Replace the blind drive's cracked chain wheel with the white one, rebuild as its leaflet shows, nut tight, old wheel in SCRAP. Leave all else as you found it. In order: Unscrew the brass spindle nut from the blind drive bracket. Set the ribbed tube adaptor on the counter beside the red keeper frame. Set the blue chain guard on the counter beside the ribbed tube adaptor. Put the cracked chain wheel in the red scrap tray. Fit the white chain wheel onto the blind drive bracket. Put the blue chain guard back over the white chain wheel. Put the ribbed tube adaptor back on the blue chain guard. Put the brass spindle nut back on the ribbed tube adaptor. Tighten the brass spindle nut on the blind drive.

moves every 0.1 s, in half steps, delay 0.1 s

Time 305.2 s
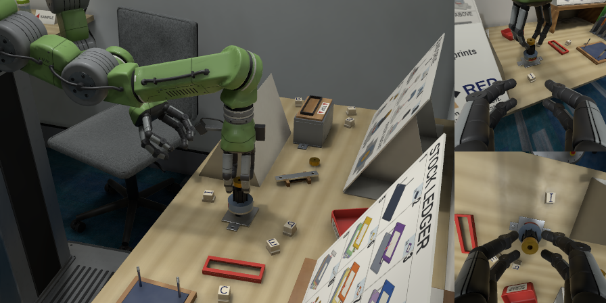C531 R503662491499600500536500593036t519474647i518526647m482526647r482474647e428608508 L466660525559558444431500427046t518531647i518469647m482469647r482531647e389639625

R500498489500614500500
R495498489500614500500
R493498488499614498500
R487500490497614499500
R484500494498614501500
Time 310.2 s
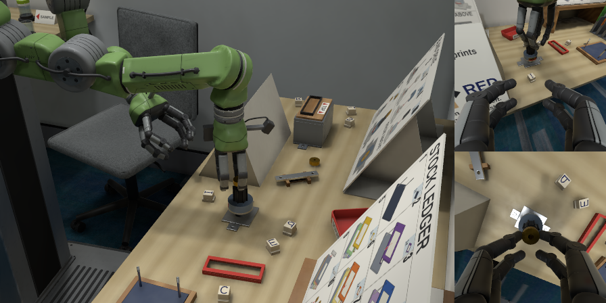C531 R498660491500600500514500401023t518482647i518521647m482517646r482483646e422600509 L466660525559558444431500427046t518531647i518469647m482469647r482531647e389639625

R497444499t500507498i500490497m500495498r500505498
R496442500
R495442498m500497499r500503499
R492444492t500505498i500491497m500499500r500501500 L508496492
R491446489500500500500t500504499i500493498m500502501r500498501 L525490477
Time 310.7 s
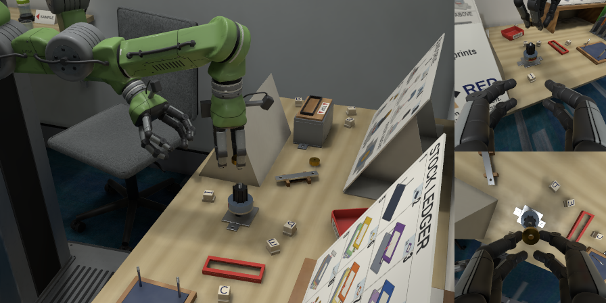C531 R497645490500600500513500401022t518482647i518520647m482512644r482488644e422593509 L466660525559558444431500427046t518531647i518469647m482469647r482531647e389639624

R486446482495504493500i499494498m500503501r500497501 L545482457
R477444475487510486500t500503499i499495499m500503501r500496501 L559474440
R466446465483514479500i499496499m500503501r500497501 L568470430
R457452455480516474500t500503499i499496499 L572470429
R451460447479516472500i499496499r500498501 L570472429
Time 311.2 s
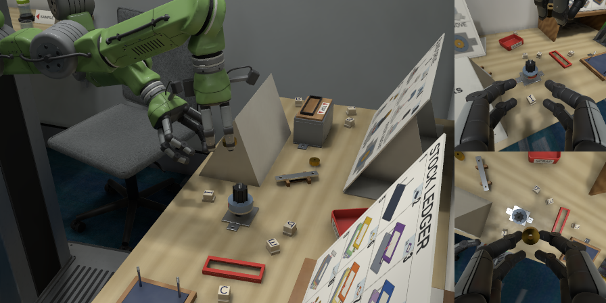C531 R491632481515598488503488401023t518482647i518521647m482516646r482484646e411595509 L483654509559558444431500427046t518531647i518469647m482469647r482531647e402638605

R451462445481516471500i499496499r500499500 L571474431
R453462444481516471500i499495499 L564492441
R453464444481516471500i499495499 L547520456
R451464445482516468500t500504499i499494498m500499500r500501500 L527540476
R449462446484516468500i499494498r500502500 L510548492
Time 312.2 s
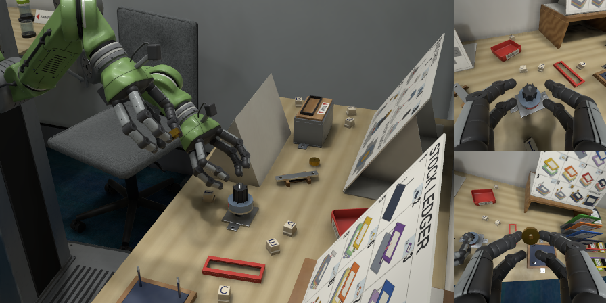C531 R467612450558568454464471411023t518481647i518521647m482516646r482484646e379615513 L498661495559558444431500427046t518531647i518469647m482469647r482531647e414633591

R467474464490508476500i499497499
R478484479494506485500i499497499
R491492493i499496499m500499500
Rt500505498i499493497m500497499r500503499
R499498503t500506498i499491497m500496499r500504499
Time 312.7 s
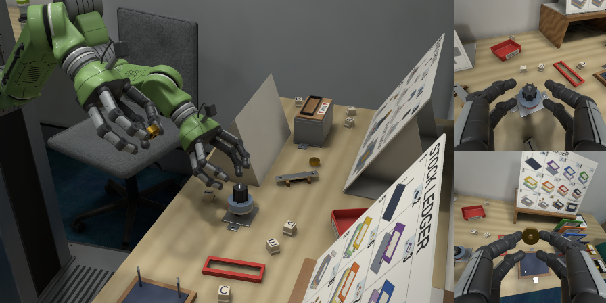C531 R463608444563558449457472414023t518482647i518521647m482516646r482483645e375618515 L498661495559558444431500427046t518531647i518469647m482469647r482531647e414633591

R499498503499500498500i499492498
Rt500506498i499491498m500497499r500503499
Ri499492498m500499500r500501500
Rt500505498i499494498m500501500r500499500
Rt500504499i499495499m500502501r500498501
Rt500503499i499495499m500503501r500497501
Ri499496499 L502498504
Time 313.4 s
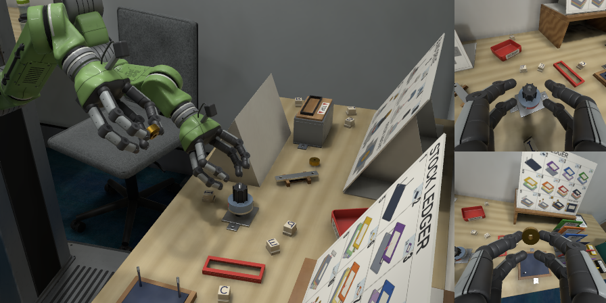C531 R463608444564557449457472414023t518482647i518521647m482514645r482485645e375618515 L498661495559558444431500427046t518531647i518469647m482469647r482531647e413633591

R498498505i499496499m500502501r500498501
Ri499496499 L499498503
Rt500503499i499496498
Ri499496499m500501500r500499500
Rt500502499i499497499 L500500500
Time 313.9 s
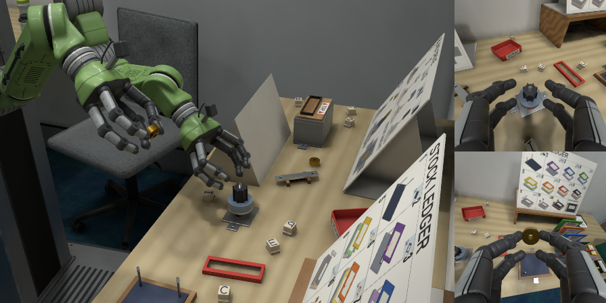C531 R463608444564557449457472414023t518482647i518521647m482516646r482483646e375618515 L498661495559558444431500427046t518531647i518469647m482469647r482531647e414633591

Ri499496499 L510506492
Rt500503499i499495499m500499500r500501500 L519514483497500499500
Rt500507498i499491497m500495498r500505498 L522518480
Rt500509497i499488496m500492497r500508497 L520516481t500497500i500503500m500503500r500497500
Rt500508498i499489497m500494498r500506498 L512508488t500492500i500508500m500508500r500492500
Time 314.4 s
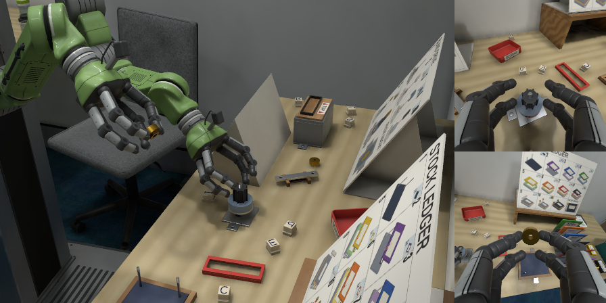C531 R463608444564557449457472414022t518482647i518520647m482513645r482487644e375618515 L503664491560557443431500427045t518530647i518470647m482470647r482530647e417631587

Rt500506498i499491497m500499500r500501500 L503502497t500498500i500503500m500503500r500497500
R497496503t500505498i499493498m500503501r500497501 Lt500492498i500511497m500511497r500489497
Rt500504498i499494498m500504501r500496501 Lt500496500i500504500m500504500r500496500
Rt500503499i499495499m500504501r500496501 Li500504501m500504501r500496501
Ri499496499m500504501r500497501 Li500500501m500502500r500499500
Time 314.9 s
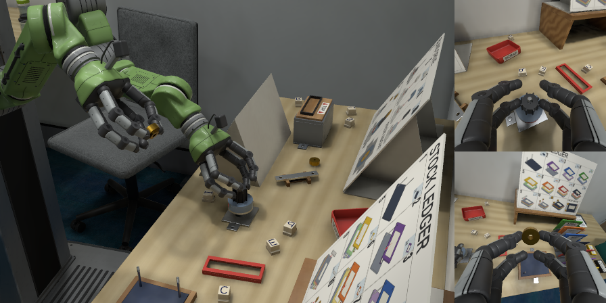C531 R463608444564557449457472414022t518482647i518520647m482514645r482486645e375618515 L503665490560557443431500427027t518522646i518479646m482477647r482523647e418630586

Rt500505499i499492498m500499500r500501500 Lt500494497i500510496m500511496r500489496
Rt500506498i499491497m500497499r500503499 Lt500487495i500519492m500520492r500480492
Ri499491497 Lt500486495i500520492m500523491r500477491
Rt500505498i498493498m500499500r500501500 L499498503t500492497i500512495
Rt500504499i498495499m500502501r500497501 L499494503t500510504i500485506m500501501r500499501
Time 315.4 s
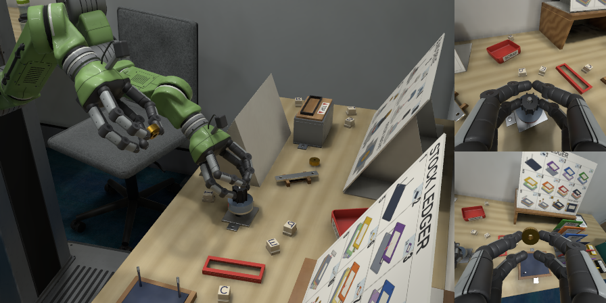C531 R463608444564557449457472414022t518482647i518520647m482512644r482488644e375618515 L503665490560557443431500427000t518509642i518497639m482479646r482521646e418630586

Rt500503499i498496499m500503501 L499474503i500483507
Ri499496499m500503501r500496501 L499452503t500509504r500499501
Ri499496499m500503501 L499430503m500503500
Ri499496499 L496420500r500497500
Rt500504499i499494499m500499500r500501500 L492424490m500504499
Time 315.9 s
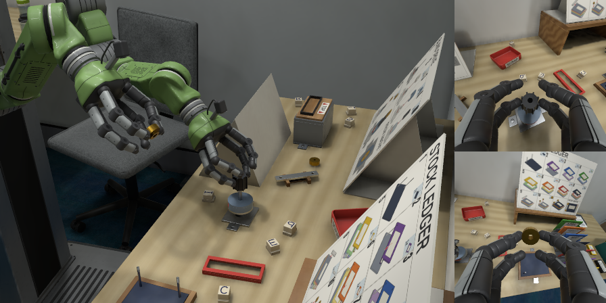C531 R463608444564557449457472414023t518482647i518521647m482516646r482483646e375618515 L503652490560557443431500427024t518520647i518480646m482478647r482523647e418629586

Rt500505498i499493498m500497499r500503499 L483442481m500504499r500496499
Ri499493498 L474478465
Ri499494498m500499500r500501500 L465514454m500505499r500495499
Rt500504499i498494498m500501500 L459546448
Ri498494498 L458564446
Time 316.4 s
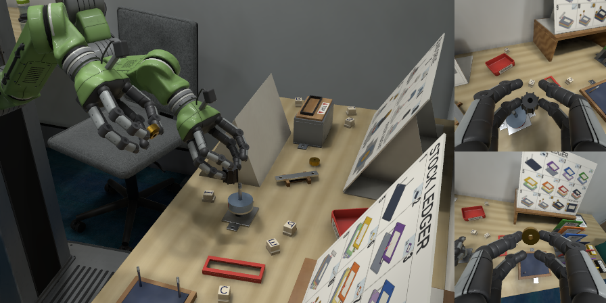C531 R463608444564557449457472414022t518482647i518520647m482514645r482485645e375618515 L496650480560557444431500427024t518520647i518480646m482478647r482522648e417626579

Ri498495498r500499500 L459574448m500506499r500494498
Rt500504499i498495498m500501500 L460576452
Ri498496499 L467576462m500506498
Ri498494499 L475572471r500494498
Rt500505498i498493498m500498499r500501499 L486560487500502500500m500507498r500493498
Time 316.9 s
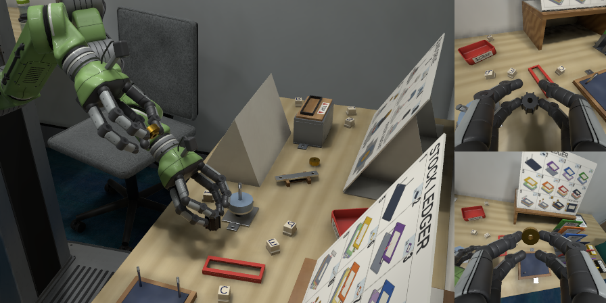C531 R463608444564557449457472414023t518482647i518521647m482515645r482485645e375618515 L487670467560557444431500427024t518520647i518480646m482478647r482522647e416623572

Ri498493498m500498500r500501500 L495544498m500507498
Ri498493498m500499500 L497524503
Ri498492498m500499500r500502500 L499506503r500492497
Ri498492498 Lm500508497
Ri498492498r500501500
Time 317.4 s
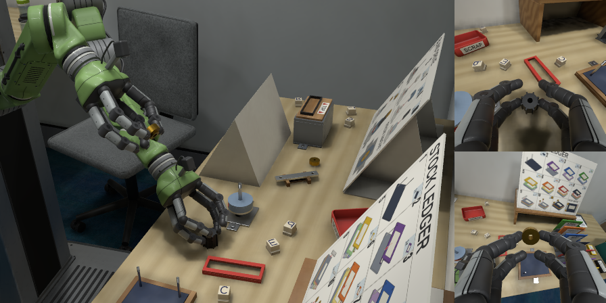C531 R463608444564557449457472414022t518482647i518520647m482514645r482487645e375618515 L487676467559557443431500428024t518520647i518480646m482478647r482522647e416623570

Ri498493498r500499500 Lt500501500i500499500m500507497
Rt500504499i498494498m500501500 Lt500506500i500493500m500501498r500499498
Ri498495498m500502500r500498500 Lt500512500i500488501m500494499r500506499
Ri498496499m500502501r500498501 Lt500513500i500487500m500490499r500511499
Ri498495499 Lm500489500r500512500
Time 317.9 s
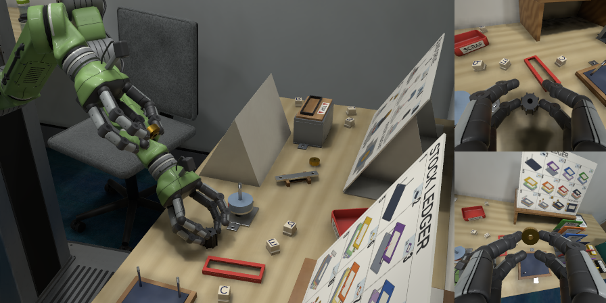C531 R463608444564557449457472414023t518482647i518520647m482515645r482485645e375618515 L487676467559557443431500428046t518531647i518470647m482473646r482527645e416623570

Rt500505499i498493498m500498500r500501500 Lm500492501r500508501
Ri498492497m500498499 Lt500501500r500504501
Rt500504499i498494498m500499500r500501500 L489490511m500498501
Ri498495499m500501500r500499500 L476480525
Rt500503498i499496499m500502500 L467472544
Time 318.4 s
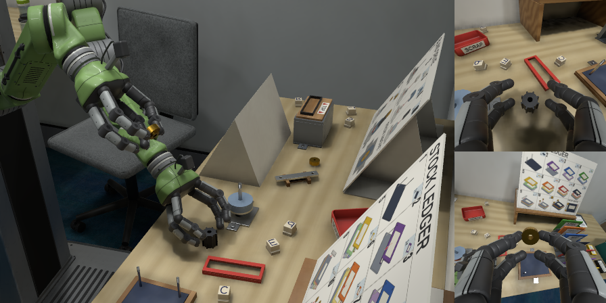C531 R463608444564558449457472414022t518482647i518520647m482514645r482485645e375618515 L485674469559557443431500428054t518535647i518465646m482465647r482535646e414625573

Rt500503499i499496499m500502500r500498500 L469464561i500499500m500499500r500501500
Ri499496499m500502501 L489464572t500506500i500494500m500494500r500506500
Rt500505499i499494498m500499500r500501500 L515470576
Rt500507498i499491497m500496499r500504499 L539480577
Rt500506498i499492498m500497499r500503499 L553488575
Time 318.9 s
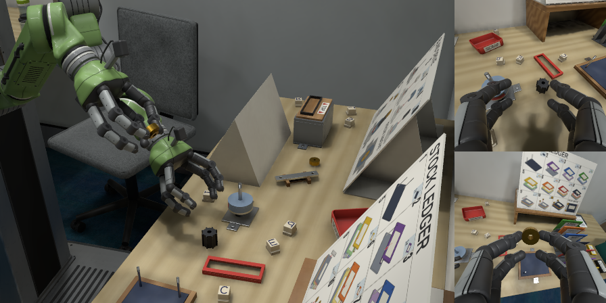C531 R463608444564557449457472414022t518482647i518520647m482515646r482485645e375618515 L484667487559557443431500428064t518540647i518460646m482460647r482540646e409633589

Rt500504499i499494499m500499500r500501500 L558494560
Ri499495499m500502501r500498501 L556502539
Rt500503499i499495499 L551512513
Ri499496499m500503501r500497501 L544518490
Ri499496499m500502500 L536520476
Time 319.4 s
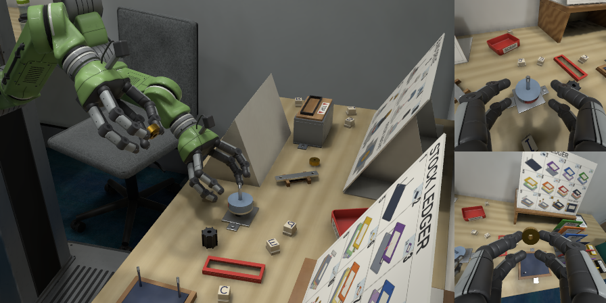C531 R463608444564557449457472414023t518482647i518521647m482515646r482485646e375618515 L499669494559557443431500428065t518541647i518460646m482459647r482540646e414633591

Rt500503499i499496499m500502500 L529520475t500499500i500501500m500501500r500499500
Ri499497499 L518512481t500495500i500505500m500505500r500495500
Rt500502499i499497499r500499500 L508506492
Ri499497499 Lt500495500i500505500m500505500r500495500
Ri499497499 Lt500495500i500505500m500505500r500495500
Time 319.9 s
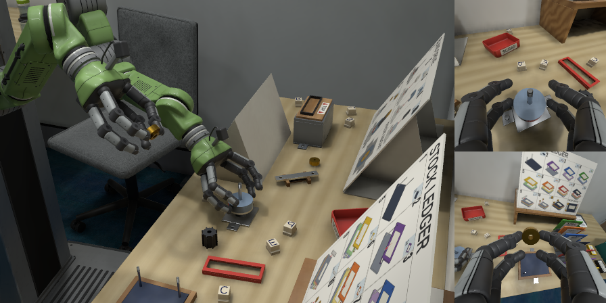C531 R463608444564557449457472414023t518482647i518521647m482517646r482483646e375618515 L503672490559557443431500428056t518536647i518464646m482464647r482536646e418630586

Rt500503499i499496499 Lt500497500
Rt500505499i499493498m500497499r500503499 Lt500491498i500512498m500513497r500487498
Ri499492498m500496499r500504499 Lt500486496i500520495m500522494r500479495
Rt500505498i499492497r500504499 Lt500486496i500521494m500524493r500476493
Ri499493498m500499500r500501500 Lt500506501i500492502m500501500r500499500
